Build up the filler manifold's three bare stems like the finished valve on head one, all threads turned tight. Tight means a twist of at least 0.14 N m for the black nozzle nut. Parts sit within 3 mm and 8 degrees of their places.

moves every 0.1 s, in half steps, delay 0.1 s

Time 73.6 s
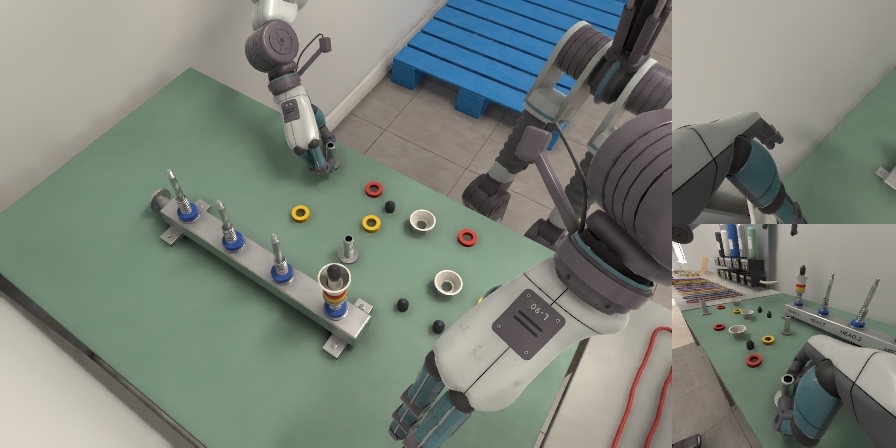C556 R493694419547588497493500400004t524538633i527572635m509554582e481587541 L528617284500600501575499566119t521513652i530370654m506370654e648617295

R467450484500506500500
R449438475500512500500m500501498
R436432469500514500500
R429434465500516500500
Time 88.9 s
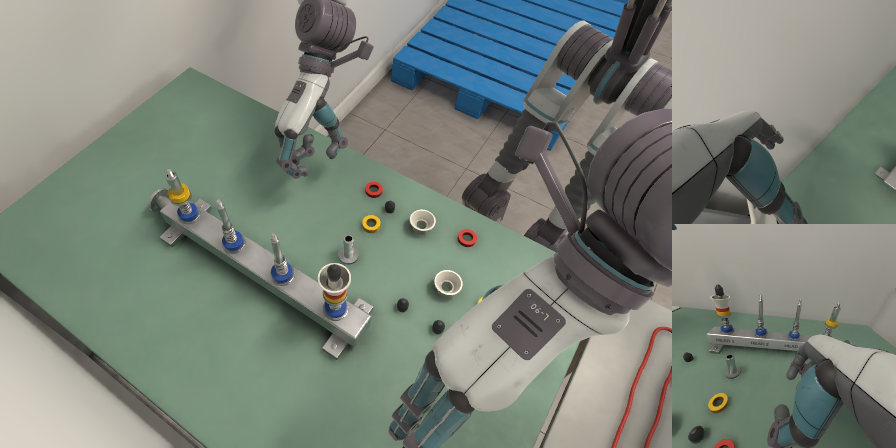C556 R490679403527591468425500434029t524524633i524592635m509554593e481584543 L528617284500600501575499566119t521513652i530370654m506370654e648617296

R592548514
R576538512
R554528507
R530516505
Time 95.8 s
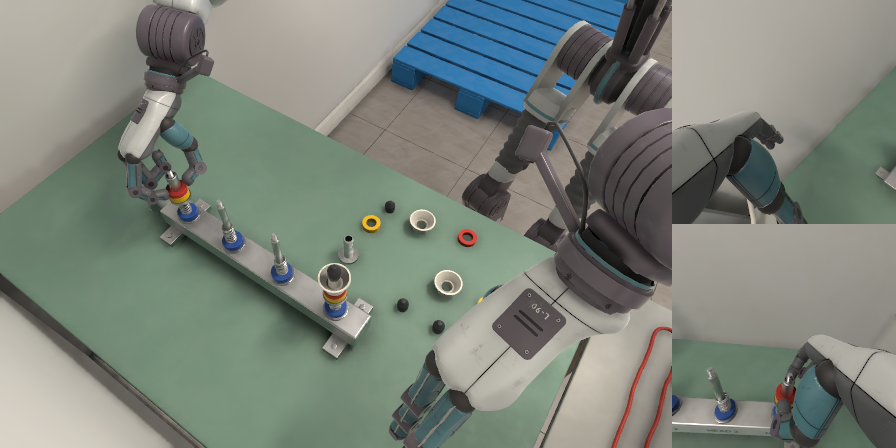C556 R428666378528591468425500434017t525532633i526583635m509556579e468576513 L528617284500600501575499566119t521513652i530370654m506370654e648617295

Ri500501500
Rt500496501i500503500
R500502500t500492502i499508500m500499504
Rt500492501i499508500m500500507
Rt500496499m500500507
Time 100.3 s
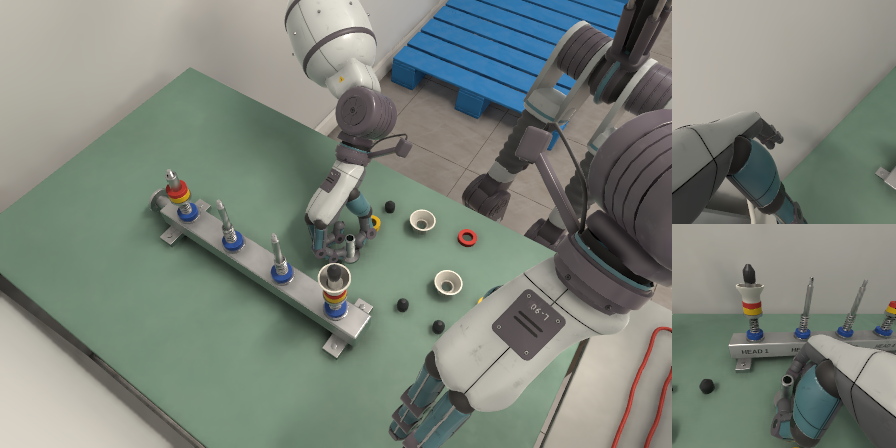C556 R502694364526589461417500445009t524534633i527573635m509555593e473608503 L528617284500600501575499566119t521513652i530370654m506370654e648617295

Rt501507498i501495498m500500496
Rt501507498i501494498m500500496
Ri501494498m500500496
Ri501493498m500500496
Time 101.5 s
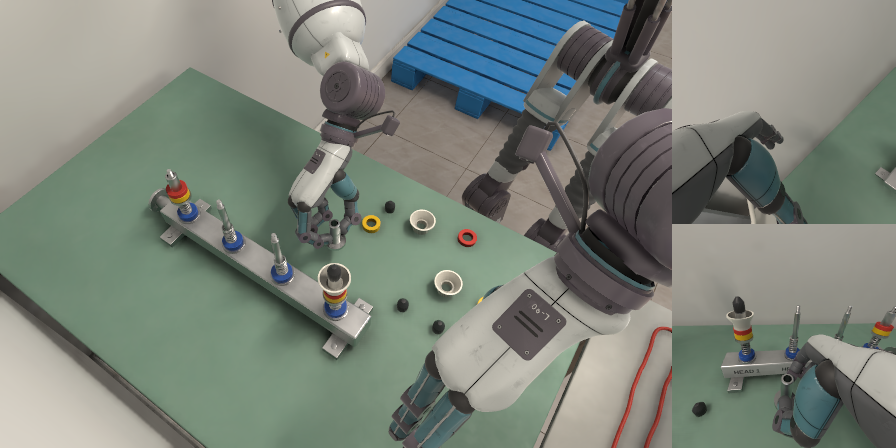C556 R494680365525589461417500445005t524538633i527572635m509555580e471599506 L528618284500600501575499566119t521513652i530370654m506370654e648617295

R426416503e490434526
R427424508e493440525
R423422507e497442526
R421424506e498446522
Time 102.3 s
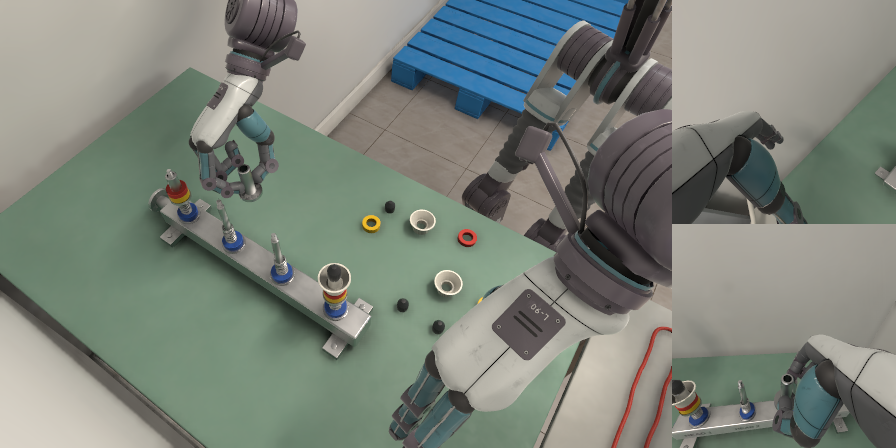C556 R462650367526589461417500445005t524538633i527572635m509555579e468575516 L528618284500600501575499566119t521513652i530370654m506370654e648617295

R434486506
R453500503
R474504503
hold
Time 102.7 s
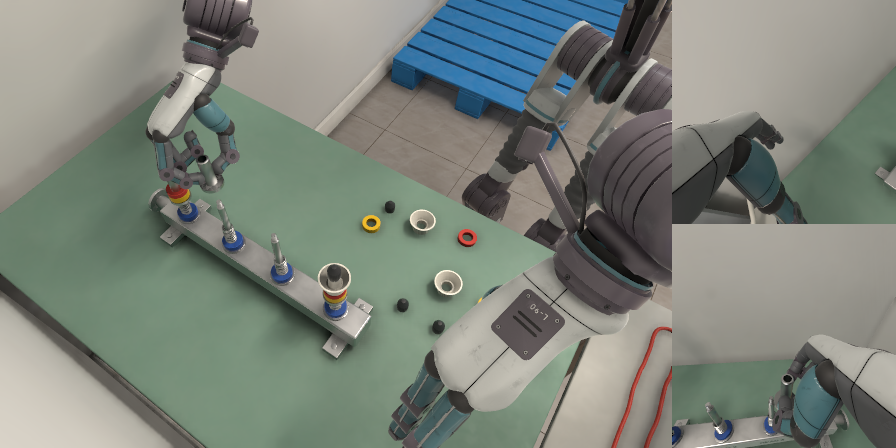C556 R447646368526588461417500445005t524538633i527572635m509555579e468572516 L528618284500600501575499566119t521513652i530370654m506370654e648617295

hold
hold
hold
hold
R508502486
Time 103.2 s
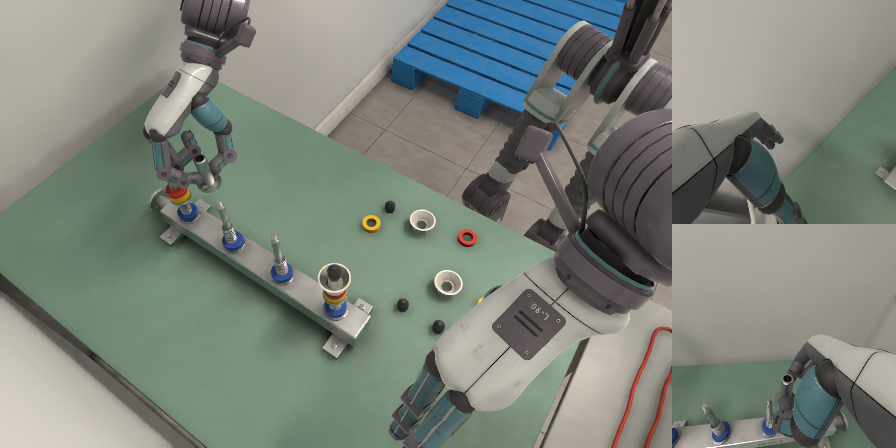C556 R446646369526588461417500445005t524538633i527572635m509555579e468572516 L528617284500600501575499566119t521513652i530370654m506370654e648617295

R517504472
R520508468
R516510473e493502473
R509516484
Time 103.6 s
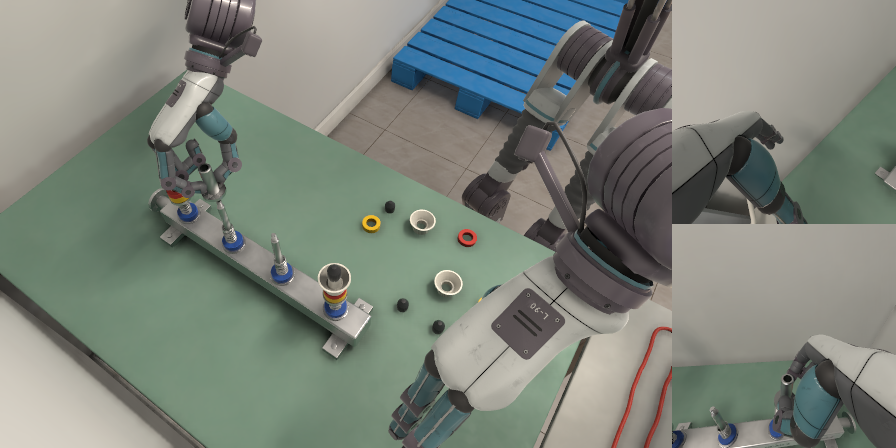C556 R449647364526588461417500445005t524538633i527572635m509555579e467573512 L528617284500600501575499566119t521513652i530370654m506370654e648617295

R502518494
R499524502
R499522502
R500526500t501506498i501493496m500501499
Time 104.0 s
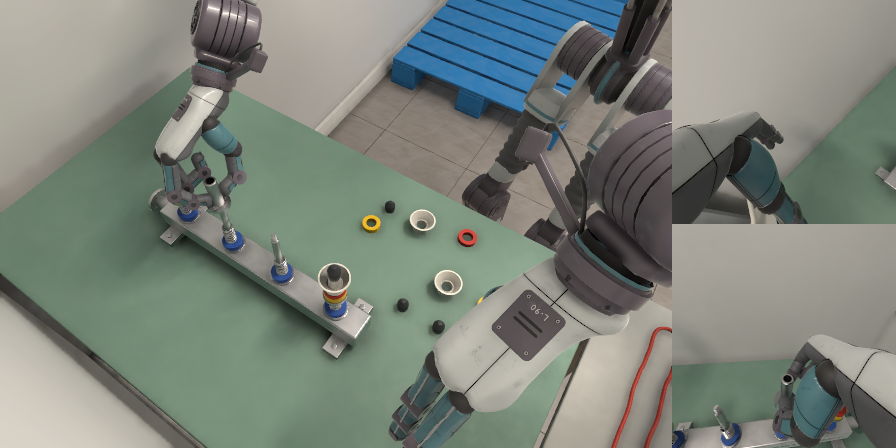C556 R450651362526589461417500445005t524538633i527572635m509555579e467574509 L528617284500600501575499566119t521513652i530370654m506370654e648617295

R502534499
R500548500
R500556500
R500548500e501518490
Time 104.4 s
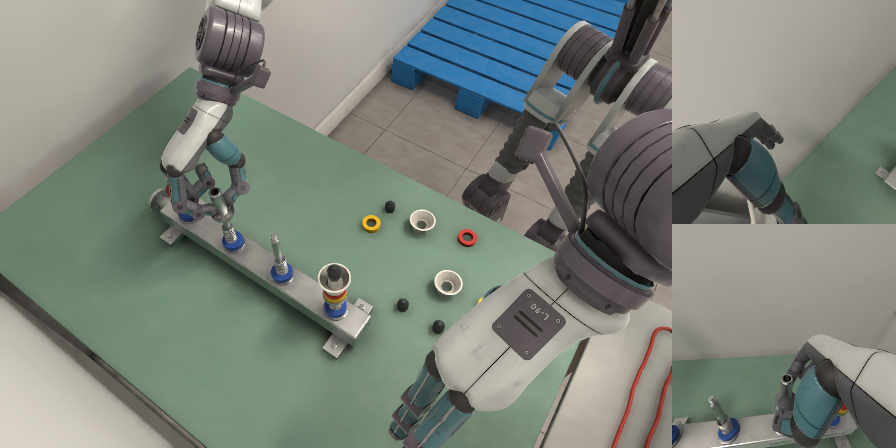C556 R450659362526589461417500445006t524538633i527571635m509556578e467578508 L528617284500600501575499566119t521513652i530370654m506370654e648617295

R500534500t501505498i501495497
R498518499500500500500t500502499i500498499
R500514500t501500500i500501500
Rt500499500
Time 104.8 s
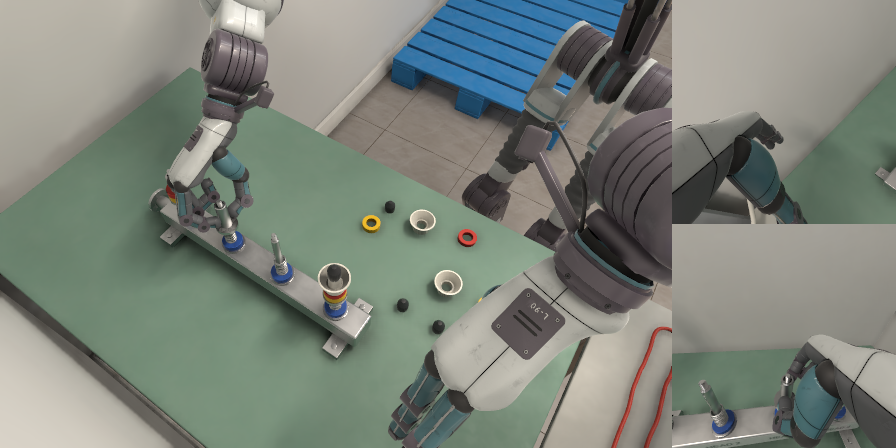C556 R450666362526588461417500445006t524537633i527571635m509556578e467582507 L528617284500600501575499566119t521513652i530370654m506370654e648617296

Rt500499500i500501500
Rt500499500i500501500
Rt500497500i499503500
R500502500t500493500i499509500m500499504
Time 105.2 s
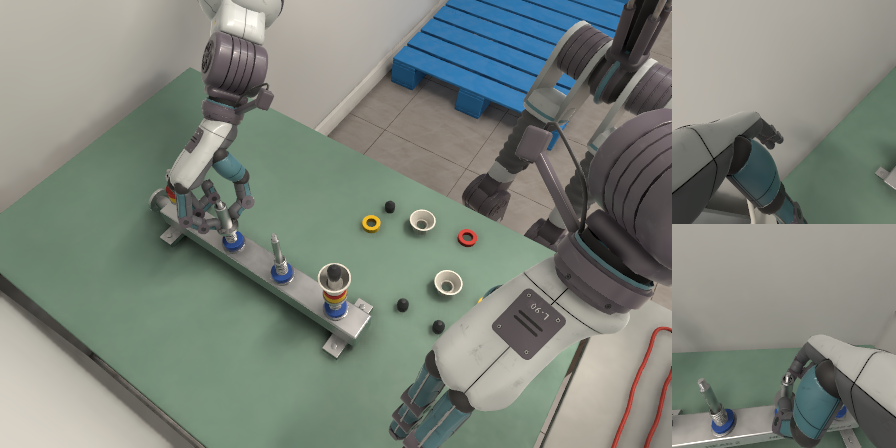C556 R450667362526588461417500445008t524536633i527573635m509556578e467582507 L528617284500600501575499566119t521513652i530370654m506370654e648617296

Rt501491500i499512500m500498509
Rt500495500i499509500m500498509
R500498500t500501500i499503500m500499509
R499486502t500499500i499504500m500500506
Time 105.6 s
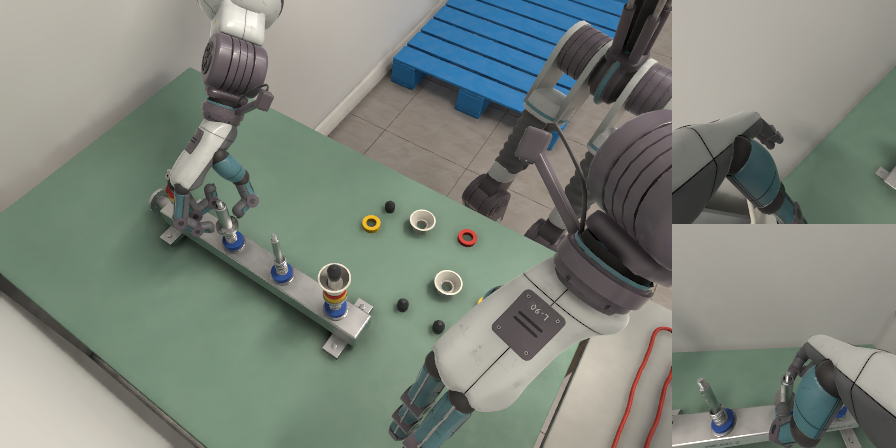C556 R450668362526588461417500445022t524527633i526584635m509554586e467582507 L528617284500600501575499566119t521513652i530370654m506370654e648617296

R498468506t500496500i499506500
R499444512500494500500i499507500
R501426517500486500500t500498500m500500501
R511426520500480500500e500444527
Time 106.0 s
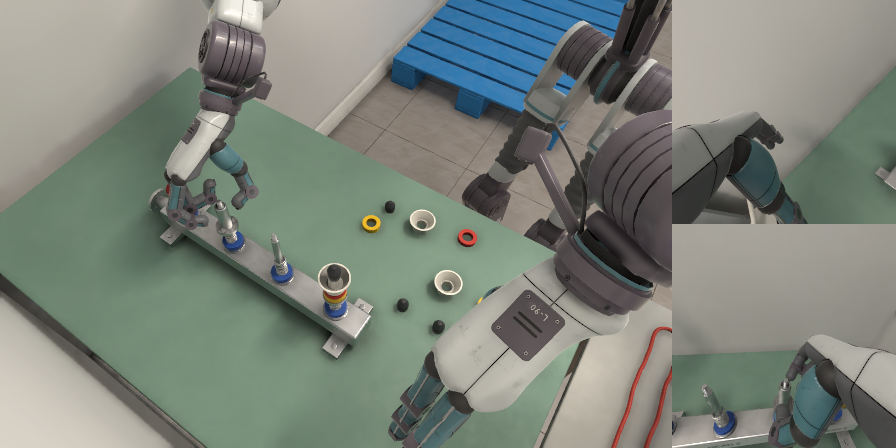C556 R450663363526588461417500444026t524526633i525589635m509554592e467579509 L528618284500600501575499566119t521513652i530370654m506370654e648617296

R521440521502476501500
R532462520502476501500
R542482519500476500500
R553508520500474500500
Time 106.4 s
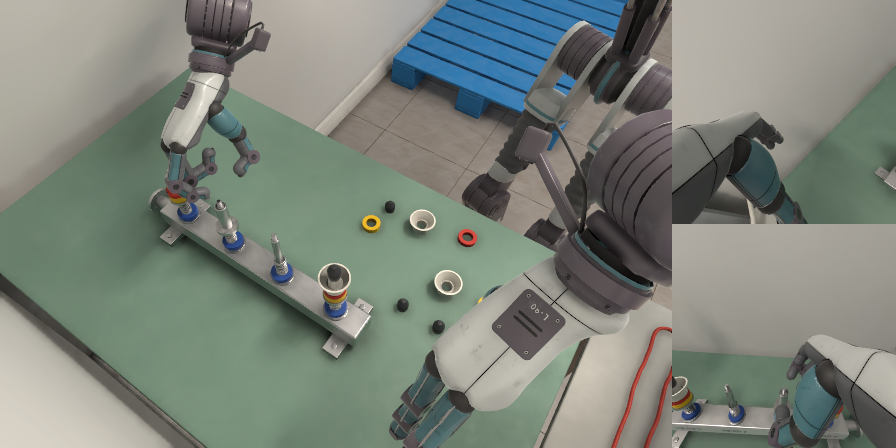C556 R454649367531589466426499432028t524525633i524592635m509554593e468569515 L528618284500600501575499566119t521513652i530370654m506370654e648618295

R560524517502468501500
R561536514502466501500e499500498
R559542511500464500500e498504491
R558548509500464500500
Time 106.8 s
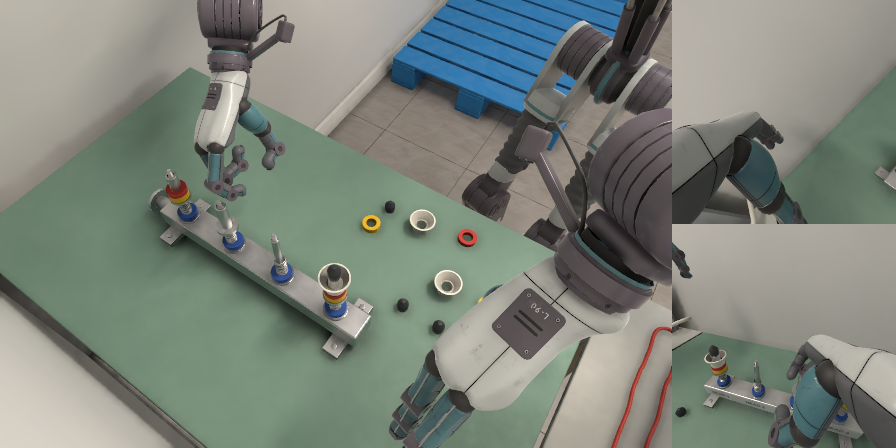C556 R467652372537590475445499417028t524525633i524592635m509554593e468569517 L528617284500600501575499566119t521513652i530370654m506370654e648618295

R556550508502464501500
R556554508502464501500
R554550507500464500500
R554552507500464500500
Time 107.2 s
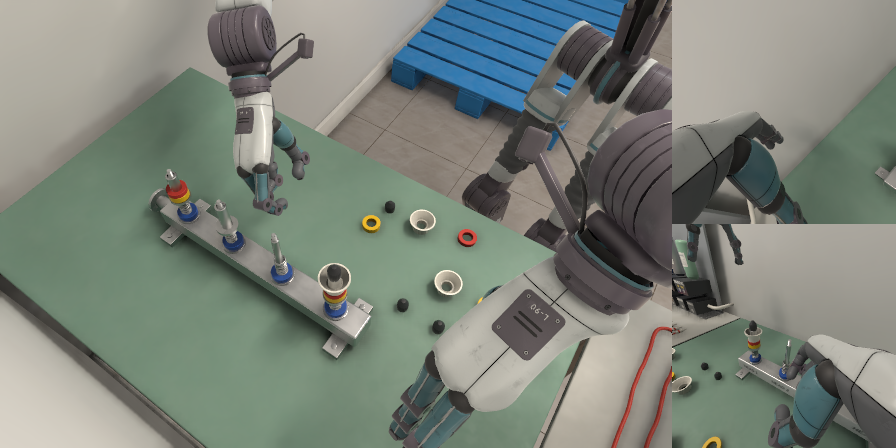C556 R480663374541590486469499405028t524525633i524592635m509554593e468574514 L528618284500600501575499566119t521513652i530370654m506370654e648617296

R556554508502464501500
R558558509501464502500e498538470
R560558507501464502500e499538468
R564560508502466501500e499540466
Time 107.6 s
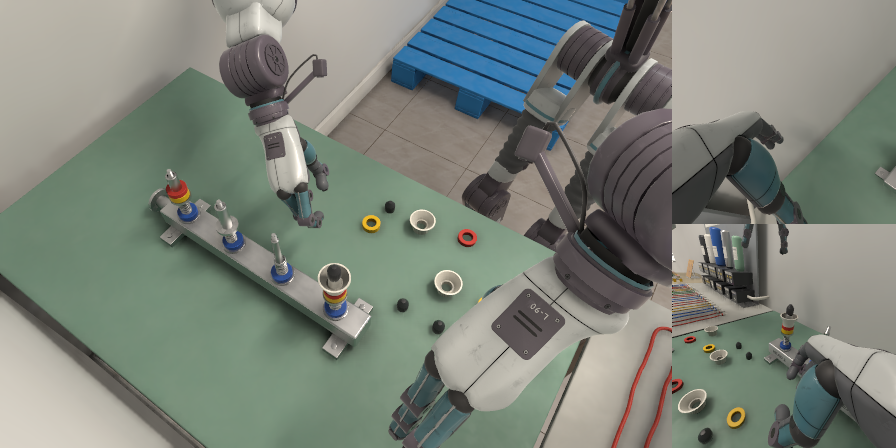C556 R492675377542591497495500400028t524525633i524592635m509554593e468583509 L528617284500600501575499566119t521513652i530370654m506370654e648617295

R564560510500468500500e501540469
R554550509500476500500
R538536507500488500500
R520518504
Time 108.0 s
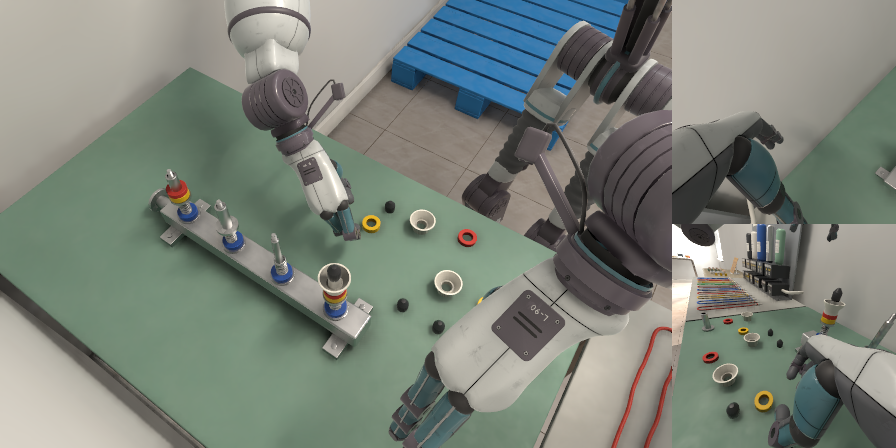C556 R504686379542591507516500401028t524525633i524592635m509554593e468591502 L528618284500600501575499566119t521513652i530370654m506370654e648618295

R508508502
hold
hold
R510504501
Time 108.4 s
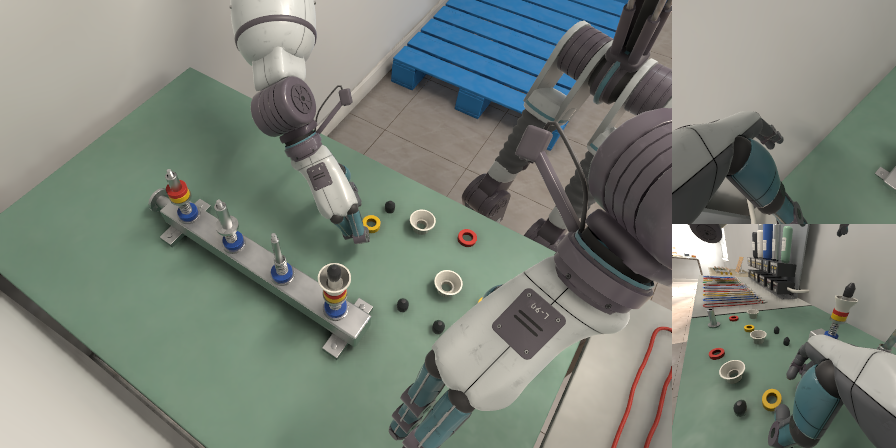C556 R507689380541591508519500402028t524525633i524592635m509554593e468592502 L528617284500600501575499566119t521513652i530370654m506370654e648618295

R520508504t500502500i500499500
R526520505t500505500i500496500
R526528505
R518530503t500504500i501495500
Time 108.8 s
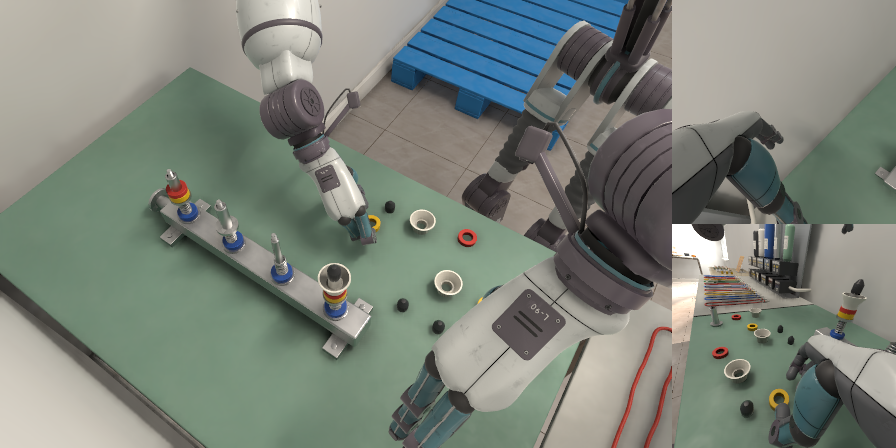C556 R511691380541591508519500402026t524526633i525591635m509554593e468593502 L528617284500600501575499566119t521513652i530370654m506370654e648618295

R508524500i501495500
R502514501t500502500i501495500
Rt500502500i500495500
R500500500t500502500i500495500
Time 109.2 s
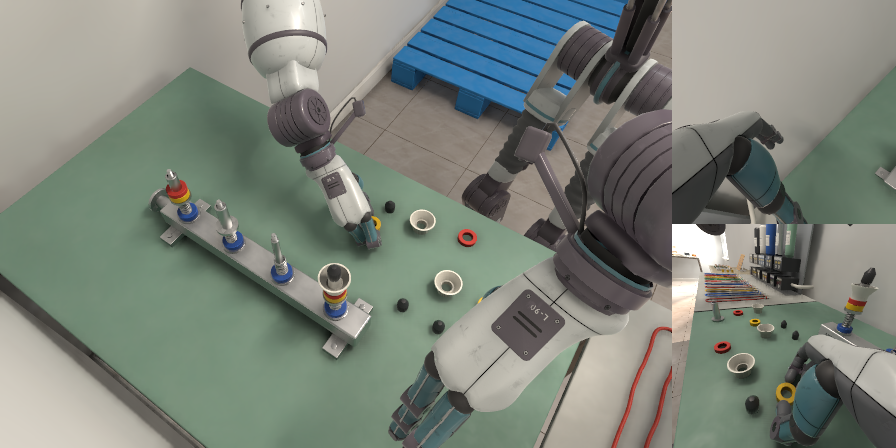C556 R513697381541591508519500402018t524531633i526584635m509554593e469596501 L528618284500600501575499566119t521513652i530370654m506370654e648618295

Rt500499500i500499500
Rt500501499i500498499m500500499
Rt501503498i501497498m500500496
Rt501505498i501495498
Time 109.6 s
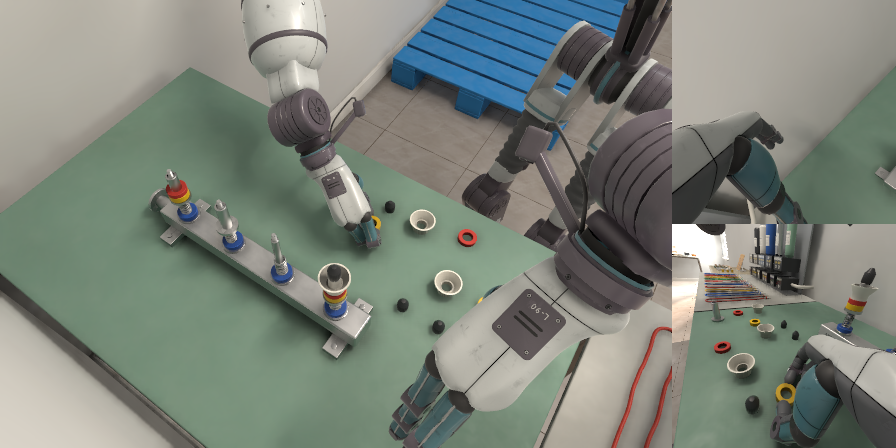C556 R513697381541591508519500402017t524531633i526582635m509554593e469596501 L528617284500600501575499566119t521513652i530370654m506370654e648618295

Rm500500496
R498498499t500506499i501493498m500500496
R494484498m500500496e496484499
R484466497t500506498i501492498m500500496
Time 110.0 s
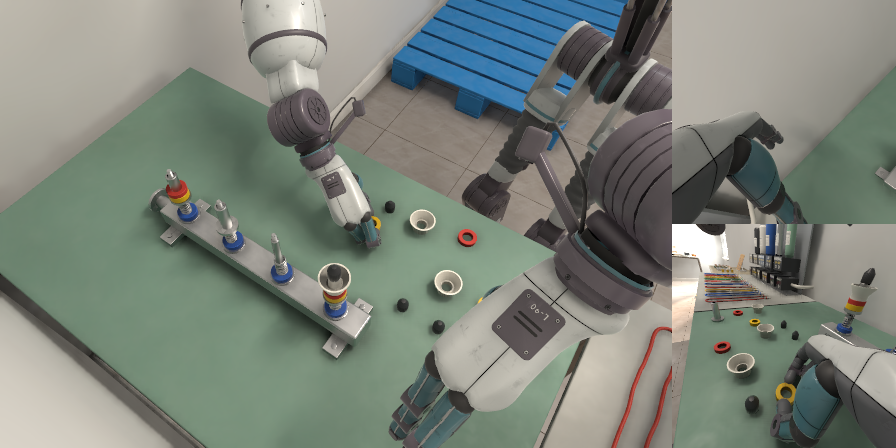C556 R513697381541591508519500402015t524533633i526582635m509554587e469596501 L528617284500600501575499566119t521513652i530370654m506370654e648618295

R463444491500506500500t500507497m500500496
R445434488500512500500t501506498i501494498m500500496
R429426486500516500500t500503498i500496498m500500496
R423430486500520500500m500501498e495458517
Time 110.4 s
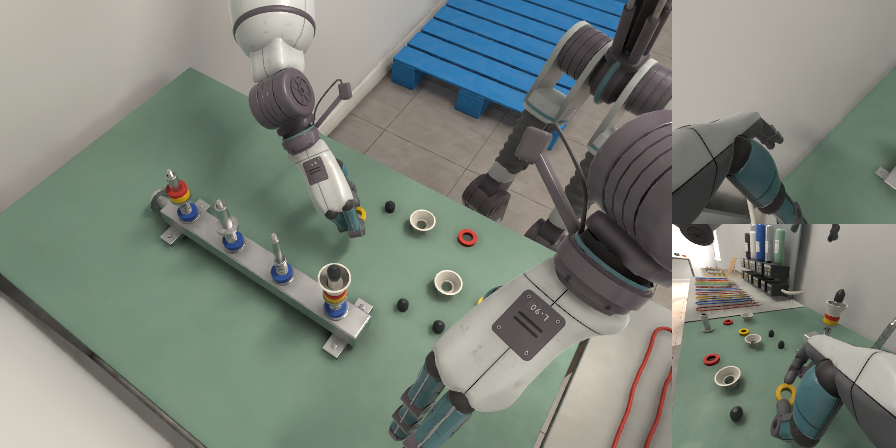C556 R504684379541591505513500401014t524533634i526581636m509554581e468590503 L528617284500600501575499566119t521513652i530370654m506370654e648618295

R420430483500522500500m500501500e494458513
R418432482500522500500e497464512
R418434482500522500500m500500501e498468508
R416436482500522500500e498468506
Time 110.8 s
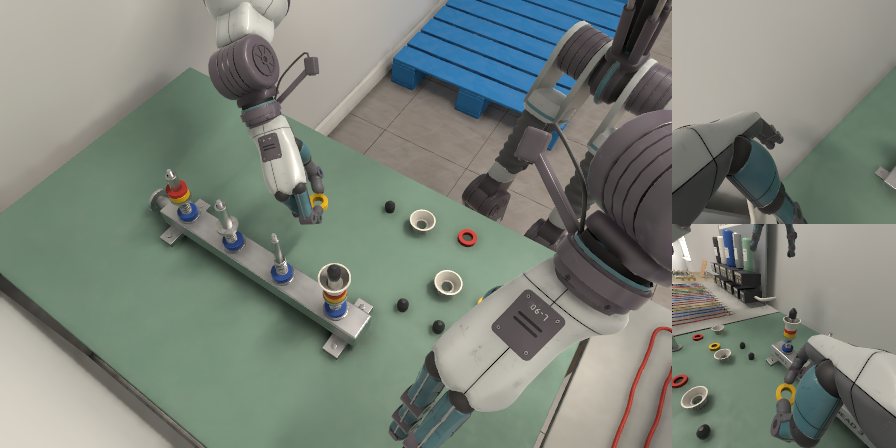C556 R489671375542591500499500400015t524533634i526581635m509555581e467582507 L528618284500600501575499566119t521513652i530370654m506370654e648618295

R413440483500522500500e498472501
R411442482500522500500e496474499
R410446480500520500500e495476494
R410450480500520500500
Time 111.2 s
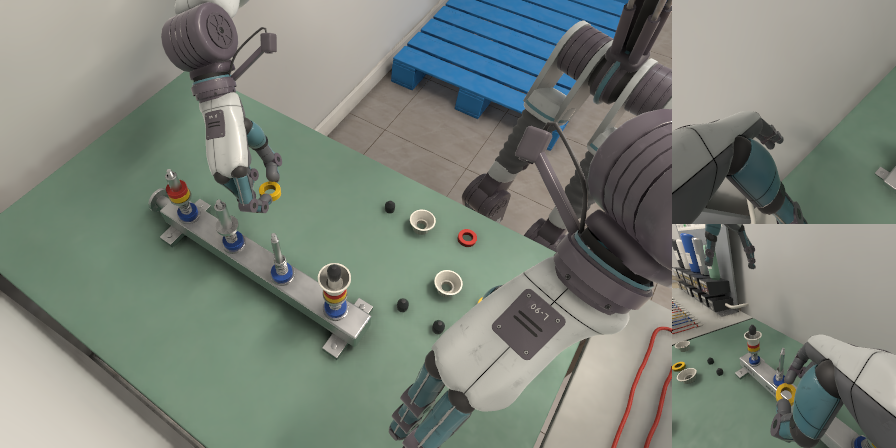C556 R468656370542591492481500402015t524533634i526581635m509555581e467575508 L528618284500600501575499566119t521513652i530370654m506370654e648617295

R408458479499518502500
R412472480501516502500
R432492484t500503498i501495498m500500499
R453504488500504500500t500504498i501494498e498502479
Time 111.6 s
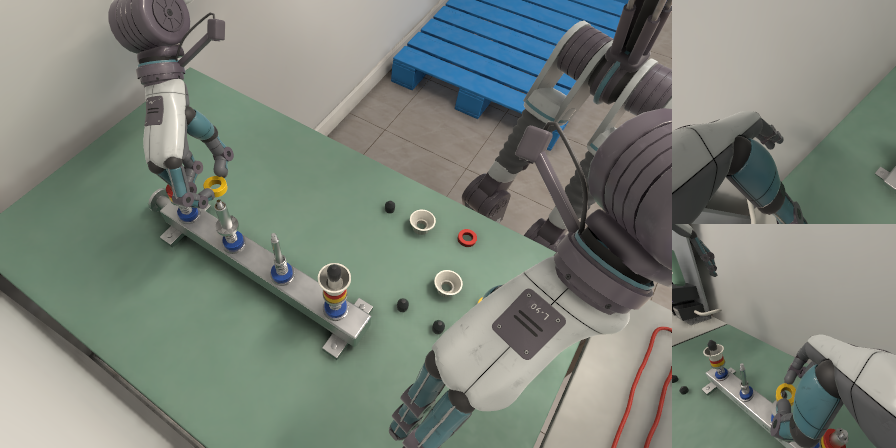C556 R448648366540591487469500405015t524533634i526581635m509555581e465573504 L528617284500600501575499566119t521513652i530370654m506370654e648618295

R476508495t500505498m500501498
R492500498499502502500
Ri501493498
Rt500503498i501495498
